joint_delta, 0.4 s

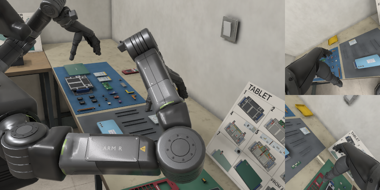R joints 100 52 -58 118 -105 104 -122, 455 -220 251, -1 0 -100, 100 0 -1, 96, tips 15 -12 123, 21 106 124, 4 106 125, -13 107 122, -28 104 102. L joints 107 44 -54 115 80 -113 63, 430 180 308, -1 0 -100, -100 0 1, 96, tips 15 12 123, 21 -106 124, 4 -106 125, -13 -107 122, -28 -104 102. Torso joints 231. Base. Camera -134 -790 647, 60 68 -42, 75 -66 2

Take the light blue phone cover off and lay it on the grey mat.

R500499500499499499499500 L500500499498499501499500 B487558400
